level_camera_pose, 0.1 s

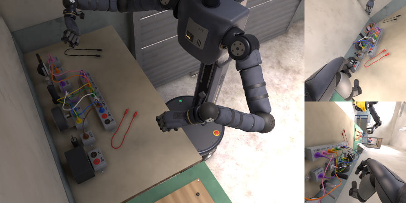R -436 967 1019, -52 59 -61, 75 -2 -66, 11, tips 17 28 106, 18 65 108, 6 44 74, -10 40 66, -21 39 60. L 57 1002 563, -28 96 -6, 94 26 -19, 12, tips 17 -28 106, 18 -66 108, 7 -44 74, -10 -41 66, -21 -39 60. Base. Camera 1214, 0 82 57, 100 0 0
R391742505448559439575498434011t500500500i500500500m500500500r500500500l500500500 L514751391472596494594526481012t500500500i500500500m500500500r500500500l500500500 B500500500

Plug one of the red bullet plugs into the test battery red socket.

R399745501449571451564493424012t500500501i499500500 L505755400479598504595522478012
